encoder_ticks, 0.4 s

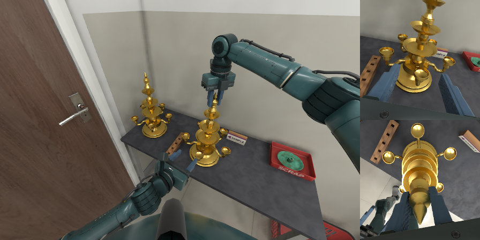R joints 90 25 -78 66 85 -102 25, 574 -163 353, 0 0 -100, 28 -96 0, 29. L joints 12 24 -58 119 -20 -40 -136, 415 -42 211, 77 -57 -28, -60 -80 0, 62. Torso joints 444. Base. Camera 113 -4 661, 76 -3 -65, -4 -100 0
3072,2328,1165,2801,3014,893,2329,29,2180,2323,1390,3404,1826,1591,497,62,444,0,0,2048

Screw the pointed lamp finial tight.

3058,2325,1186,2797,2996,885,2922,0,2178,2323,1390,3399,1823,1596,499,62,447,0,0,2048
